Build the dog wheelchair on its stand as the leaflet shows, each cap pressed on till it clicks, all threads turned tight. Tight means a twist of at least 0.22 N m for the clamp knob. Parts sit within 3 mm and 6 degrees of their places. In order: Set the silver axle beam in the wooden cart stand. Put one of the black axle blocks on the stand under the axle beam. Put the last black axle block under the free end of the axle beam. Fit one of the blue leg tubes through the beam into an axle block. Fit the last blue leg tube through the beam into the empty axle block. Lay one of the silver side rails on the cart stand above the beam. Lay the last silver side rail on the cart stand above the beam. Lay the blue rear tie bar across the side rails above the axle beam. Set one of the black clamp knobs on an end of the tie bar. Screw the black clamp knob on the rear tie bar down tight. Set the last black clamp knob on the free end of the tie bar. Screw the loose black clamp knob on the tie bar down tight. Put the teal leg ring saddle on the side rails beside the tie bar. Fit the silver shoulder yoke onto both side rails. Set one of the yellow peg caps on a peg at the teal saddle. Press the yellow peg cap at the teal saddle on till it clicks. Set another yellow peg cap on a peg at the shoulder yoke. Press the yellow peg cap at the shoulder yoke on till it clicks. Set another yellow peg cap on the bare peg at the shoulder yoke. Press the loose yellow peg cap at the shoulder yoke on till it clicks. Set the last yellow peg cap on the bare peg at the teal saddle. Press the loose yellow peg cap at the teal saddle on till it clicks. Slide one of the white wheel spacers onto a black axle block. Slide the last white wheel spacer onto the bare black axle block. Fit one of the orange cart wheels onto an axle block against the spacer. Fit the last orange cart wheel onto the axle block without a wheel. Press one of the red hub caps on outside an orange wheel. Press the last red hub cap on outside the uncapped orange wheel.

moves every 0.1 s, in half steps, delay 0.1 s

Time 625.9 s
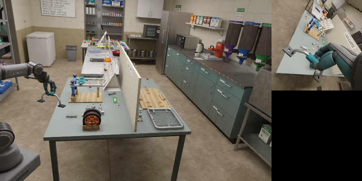C523 R373630525500600500530500595017t512523605i518554605m503553605e337584430

B478539516
B481532513
B485525511
B490518508
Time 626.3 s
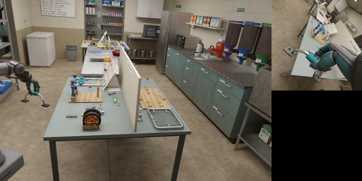C523 R349629522500600500526500597017t513523605i518554605m503553605e315584425

B495511505
hold
hold
hold
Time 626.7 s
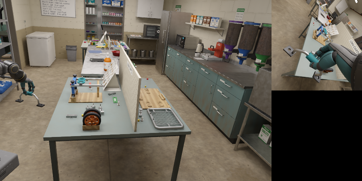C523 R346630522500600500525500597017t513523605i518554605m503553605e312584424

hold
hold
hold
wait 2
B502503497
